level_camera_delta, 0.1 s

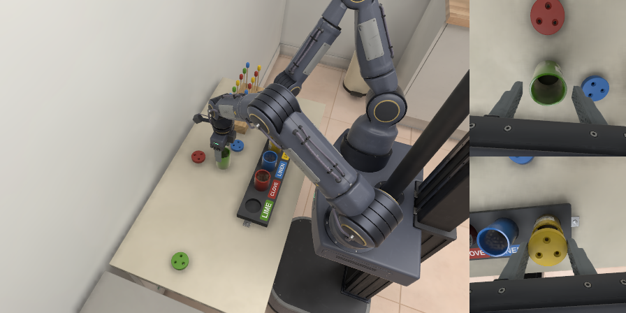R 179 903 783, 0 100 0, 35 0 94, 53. L -25 937 720, 0 100 0, 35 0 94, 70. Base. Camera 1023, 2 80 60, 100 -2 0

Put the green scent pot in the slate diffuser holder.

R500500500500500500490 L500518500500500500500 B500500500
